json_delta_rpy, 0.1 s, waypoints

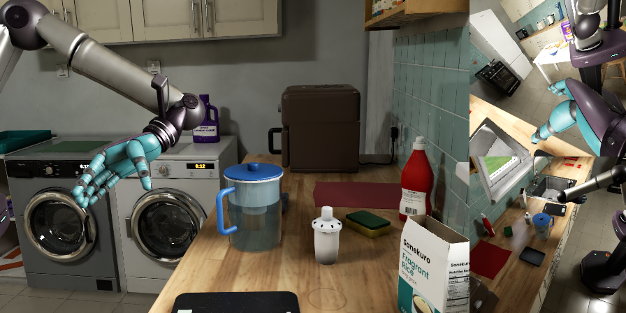R 448 -154 234, -7 -87 -49, -99 13 -9, 96, tips 15 -12 123, 21 106 124, 4 106 125, -13 107 122, -28 104 102. Base. Camera 584 -812 438, 10 97 -24, 99 -12 -4

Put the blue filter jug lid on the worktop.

{"arm": {"position": {"x": 4.6, "y": 1.5, "z": -1.6}, "rotation": {"roll": 0.0, "pitch": 0.1, "yaw": 0.0}}, "base": {"forward": 56.7, "left": 21.7, "turn_left": 0.0}}
